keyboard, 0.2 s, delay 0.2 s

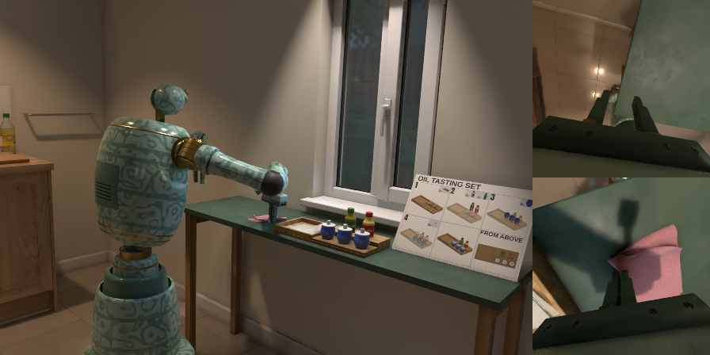R 43 519 1943, -6 100 5, -69 -8 72, 3. L -323 424 2283, 0 100 0, 73 0 -69, 40. Base. Camera 1314, 1 17 99, 100 -3 0

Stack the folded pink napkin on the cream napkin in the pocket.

R> a1 r2 x3
